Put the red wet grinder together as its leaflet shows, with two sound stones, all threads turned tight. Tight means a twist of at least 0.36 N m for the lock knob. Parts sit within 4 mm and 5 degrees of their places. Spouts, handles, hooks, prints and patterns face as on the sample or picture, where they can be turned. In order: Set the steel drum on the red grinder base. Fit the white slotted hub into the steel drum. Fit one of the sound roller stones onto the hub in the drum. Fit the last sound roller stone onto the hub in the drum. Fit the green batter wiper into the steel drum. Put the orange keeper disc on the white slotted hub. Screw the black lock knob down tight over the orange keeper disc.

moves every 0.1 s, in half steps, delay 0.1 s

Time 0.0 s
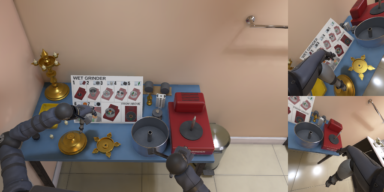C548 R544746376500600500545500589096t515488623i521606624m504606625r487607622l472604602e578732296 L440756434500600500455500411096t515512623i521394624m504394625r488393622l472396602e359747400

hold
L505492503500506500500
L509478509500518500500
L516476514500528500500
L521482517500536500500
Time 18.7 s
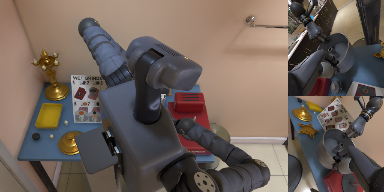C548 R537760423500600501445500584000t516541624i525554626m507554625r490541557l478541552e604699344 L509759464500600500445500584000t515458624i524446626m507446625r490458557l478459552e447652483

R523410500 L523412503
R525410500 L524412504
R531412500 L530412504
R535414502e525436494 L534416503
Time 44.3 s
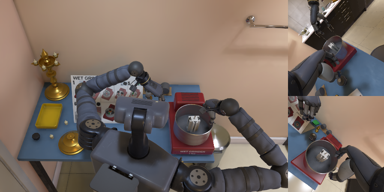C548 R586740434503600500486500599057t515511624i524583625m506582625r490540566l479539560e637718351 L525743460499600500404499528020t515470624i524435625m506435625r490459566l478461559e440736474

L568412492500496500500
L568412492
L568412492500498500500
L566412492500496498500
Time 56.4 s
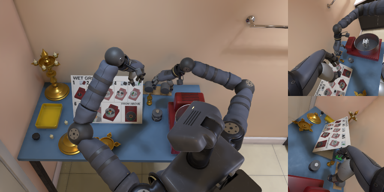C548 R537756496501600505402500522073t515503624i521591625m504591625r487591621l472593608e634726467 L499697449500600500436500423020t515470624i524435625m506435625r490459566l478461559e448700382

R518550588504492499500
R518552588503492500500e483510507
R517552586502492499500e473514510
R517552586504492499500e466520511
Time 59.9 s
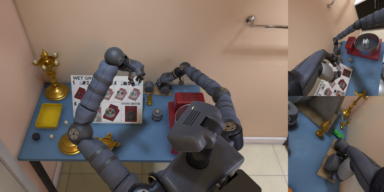C548 R546804541501599510400500509054t516512625i521580626m504581626r487580622l472578609e611744471 L499697449500600500436500423020t515470624i524435625m506435625r490459566l478461559e448700382

Rt503547484i499474494m501484496l501499500
R499496498i499473494m501483496l501497500
R499480498r501493499
R499458498l500498500e511476505
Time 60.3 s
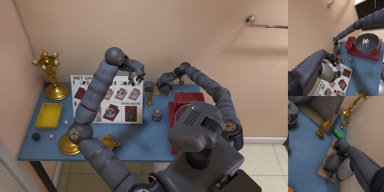C548 R546803541501599510400500509052t516514625i520581625m504581625r487580622l473576609e611744471 L499697449500600500436500423020t515470624i524435625m506435625r490459566l478461559e448700382

R501426494500496500500e517462507
R503402483499488498500
R506392471500478497500
R510394459500470497500
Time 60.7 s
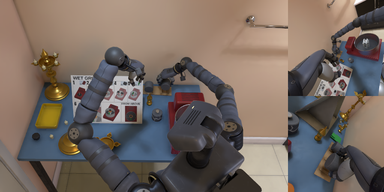C548 R547788539501599510400500504052t517514625i520581625m504581625r487580622l473576609e616736472 L499697449500600500436500423020t515470624i524435625m506435625r490459566l478461559e448700382

R517404448500464497500
R522412441500462497500
R530422432499462496500
R536430426499462496500e544470489
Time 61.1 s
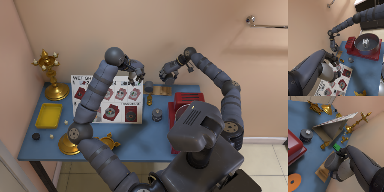C548 R550769528500599511402503478052t517514625i520581625m504581625r487580622l473576609e623730471 L499697449500600500436500423020t515470624i524435625m506435625r490459566l478461559e448700382

R541440420500462497500t501546483i500473494
R543446416500464497500
R545452412500464497500
R545458407500462497500
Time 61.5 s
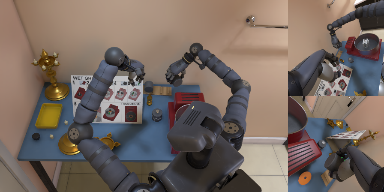C548 R559757511500599512412506453052t516514624i521581625m504581625r487580622l473576609e634725466 L499697449500600500436500423020t515470624i524435625m506435625r490459566l478461559e448700382

R545464404499462496500
R544466403501462494500
R540470401502462496500
R539476399500462497500t500546484
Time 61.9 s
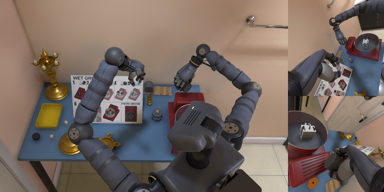C548 R568750492499599514428509431052t516514624i521581625m504581625r487580622l473576609e645723460 L499697449500600500436500423020t515470624i524435625m506435625r490459566l478461559e448700382

R538482402500462497500
R538484405500462497500
R536488409502462499500
R535494414502462499500
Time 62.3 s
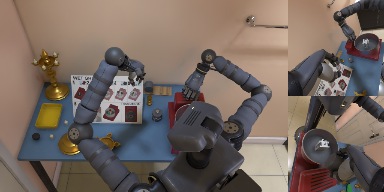C548 R576746471497599516450512414052t515514624i521580625m504581625r487581622l473576609e653721453 L499697449500600500436500423020t515470624i524435625m506435625r490459566l478461559e448700382

R535500424502464499500
R534506434499464498500
R533514447499462498500
R531520461502462499500
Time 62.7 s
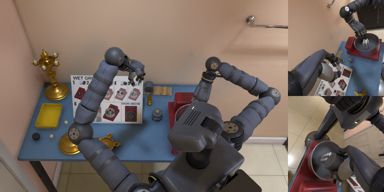C548 R584747456494598516475514404052t515514624i521580625m504581625r487581622l473576609e659719447 L499697449500600500436500423020t515470624i524435625m506435625r490459566l478461559e448700382

R531528475502462499500
R531534485500464500500
R525536490500472500500
R515534494500482500500
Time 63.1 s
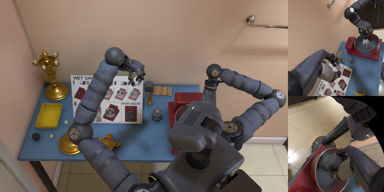C548 R590754452489598515501515401052t515514624i521580625m504581625r487581622l473576609e663718443 L499697449500600500436500423020t515470624i524435625m506435625r490459566l478461559e448700382

R508520497
R502504499500498500500
hold
hold
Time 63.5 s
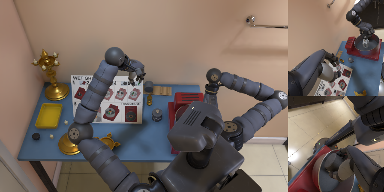C548 R591758451489598515507515401052t515514624i521580625m504581625r487581622l473576609e663717442 L499697449500600500436500423020t515470624i524435625m506435625r490459566l478461559e448700382

hold
R497508500502500499500
R496518501
R497524500
R499524498
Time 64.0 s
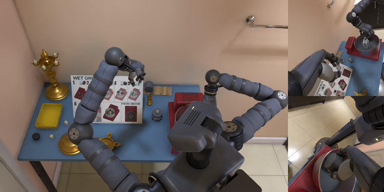C548 R591762451489598515507516402052t515514624i521580625m504581625r487581622l473576609e663717442 L499697449500600500436500423020t515470624i524435625m506435625r490459566l478461559e448700382

R500530497501502502500
R499540496501504502500t503546484
R501548494500506500500
R500550497500506500500
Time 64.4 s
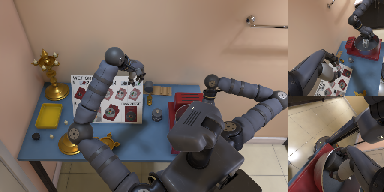C548 R591771451489598516504516401052t515514624i521580625m504581625r487581622l473576609e664717441 L499697449500600500436500423020t515470624i524435625m506435625r490459566l478461559e448700382

R500548497500506500500
R499542496500506500500
R499532496
R499520498
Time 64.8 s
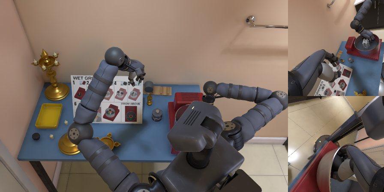C548 R591780450490598516501516401052t515514624i521580625m504581625r487581622l473576609e664717441 L499697449500600500436500423020t515470624i524435625m506435625r490459566l478461559e448700382

R500508500
hold
hold
Rt502536490i499480496m500487497r501494499
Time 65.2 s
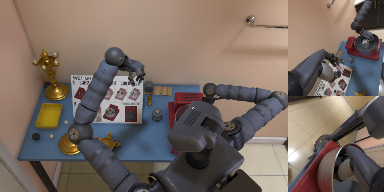C548 R591781450490598516501516401052t515514624i521580625m504581625r487581622l473576609e664717441 L499697449500600500436500423020t515470624i524435625m506435625r490459566l478461559e448700382

Rt500513498i500493499m500496499r500498500
Rt500499500i500501500m500501500r500501500l500501500
Rt500498500i500502500m500502500r500502500l500503500
Rt500498500i500503500m500503500r500504500l500504500
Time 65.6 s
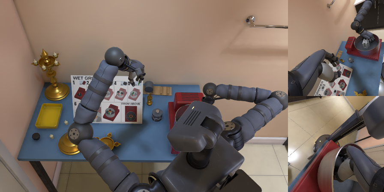C548 R591781450490598516501516401057t516511624i521582625m504583626r487582622l473577609e664717441 L499697449500600500436500423020t515470624i524435625m506435625r490459566l478461559e448700382

Rt500497500i500504500m500504500r500505500l500505500
Rt499489499i500510500m500509500r500509500l500512500
Rt499493500i500508500m500507500r500505500
Rt500496500i500503500m500502500r500502500
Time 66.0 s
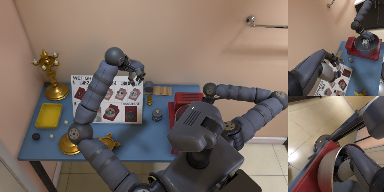C548 R591781450490598516501516401073t515503624i521591626m504591626r487590622l472589609e664717441 L499697449500600500436500423020t515470624i524435625m506435625r490459566l478461559e448700382

Rt500501501i500497500m500498500r500499500
Rt500502500l500501500
hold
R500488500t500499500i500502500m500502500r500502500l500503499
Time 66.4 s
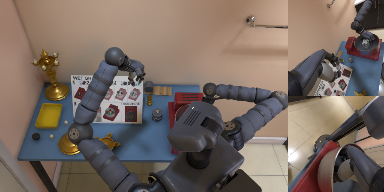C548 R591781450490598516501516401069t515505624i521588626m504589626r487589622l473590609e664717441 L499697449500600500436500423020t515470624i524435625m506435625r490459566l478461559e448700382

R500470500
R500444500
R500416497
R486404505
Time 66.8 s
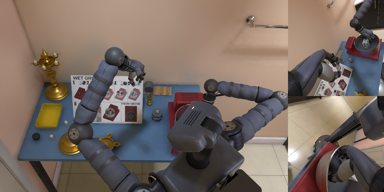C548 R591770450490598516501516401073t515503625i521591626m504591626r487591622l472593608e664716440 L499697449500600500436500423020t515470624i524435625m506435625r490459566l478461559e448700382

R461410518497500500500
R434426532e433530579 Le500502500
R417442542494502499500
R407454549494502499500
